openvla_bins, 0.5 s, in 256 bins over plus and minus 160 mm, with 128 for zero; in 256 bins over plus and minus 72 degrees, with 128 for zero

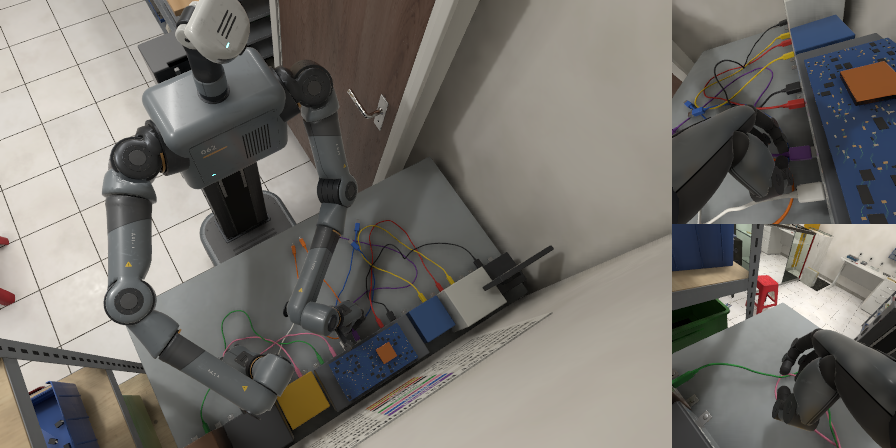R -267 394 1151, -21 59 78, -76 -60 25, 6, tips 17 30 108, 25 62 109, 6 44 75, -13 40 67. L 44 309 1291, 2 65 76, -64 59 -49, 0, tips 17 -39 107, 25 -53 108, 6 -44 67, -13 -40 60. Base. Camera 1342, 7 -35 -93

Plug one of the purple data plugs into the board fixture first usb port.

128 128 128 128 128 128 16 128 128 128 128 128 128 128 128 128 128 128 128 129 133 125 128 128 128 1 128 128 128 128 128 128 128 127 125 128 126 126 128 128 128
